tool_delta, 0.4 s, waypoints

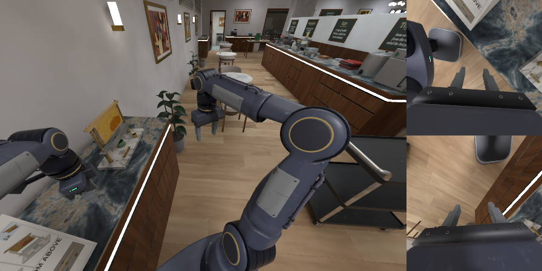R 13 369 442, 0 100 0, -85 0 -52, 66. L -364 434 220, 0 100 0, -61 0 79, 42. Base. Camera 687, 0 64 76, 100 0 0

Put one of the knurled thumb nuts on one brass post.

R499499500500500499500 L499500500500500499500 B477539466
